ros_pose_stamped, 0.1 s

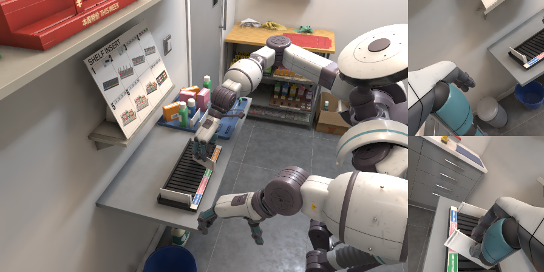R 663 81 116, 5 12 -99, 37 92 13, 0, tips 21 49 152, 30 66 154, 5 67 154. L 439 505 262, 0 0 -100, -100 0 0, 119, tips 22 14 152, 30 -130 154, 6 -130 154. Base. Camera 342 1014 972, 26 -75 -61, -95 -33 0
right_pose: {position: {x: 0.6629, y: 0.0812, z: 0.1164}, orientation: {x: 0.188, y: 0.980, z: 0.063, w: 0.013}}
right_gripper: {position: 0.0000}
right_thumb: {thumb_x: 0.0213, thumb_y: 0.0487, thumb_z: 0.1522}
right_index: {index_x: 0.0302, index_y: 0.0663, index_z: 0.1540}
right_middle: {middle_x: 0.0054, middle_y: 0.0666, middle_z: 0.1541}
left_pose: {position: {x: 0.4386, y: 0.5053, z: 0.2623}, orientation: {x: 0.707, y: -0.707, z: -0.001, w: 0.000}}
left_gripper: {position: 0.1190}
left_thumb: {thumb_x: 0.0215, thumb_y: 0.0137, thumb_z: 0.1519}
left_index: {index_x: 0.0299, index_y: -0.1297, index_z: 0.1536}
left_middle: {middle_x: 0.0058, middle_y: -0.1302, middle_z: 0.1545}
base: {forward: 0.0000, left: 0.0000, turn_left: 0.000}

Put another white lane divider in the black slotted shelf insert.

right_pose: {position: {x: 0.6813, y: 0.1315, z: 0.1169}, orientation: {x: 0.106, y: 0.993, z: 0.057, w: 0.004}}
right_thumb: {thumb_x: 0.0235, thumb_y: 0.0692, thumb_z: 0.1439}
right_index: {index_x: 0.0291, index_y: 0.0536, index_z: 0.1485}
right_middle: {middle_x: 0.0063, middle_y: 0.0597, middle_z: 0.1506}
left_pose: {position: {x: 0.4385, y: 0.5057, z: 0.2621}, orientation: {x: 0.707, y: -0.707, z: 0.000, w: 0.001}}
base: {forward: 0.0000, left: -0.0001, turn_left: 0.000}
